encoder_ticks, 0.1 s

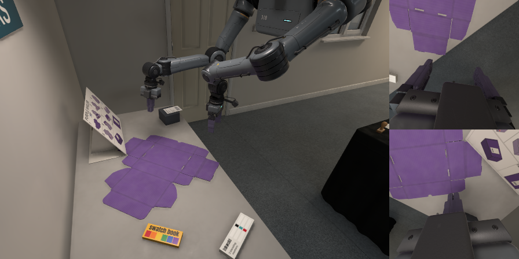R joints 24 3 6 66 -24 -82 -28, 591 -273 232, 13 3 -99, 70 -71 7, 1. L joints 60 5 -105 83 -69 -28 117, 335 -24 206, 0 0 -100, -77 -64 -1, 94. Torso joints 702. Base. Camera 825 726 760, -38 -75 -55, -90 44 2
2326,2085,2116,2793,1781,1110,1731,1,2731,2104,858,2998,1259,1730,3383,94,702,0,0,2048

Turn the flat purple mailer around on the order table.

2329,2107,2119,2779,1708,1148,1650,0,2731,2104,858,2997,1258,1730,3383,94,702,0,0,2048
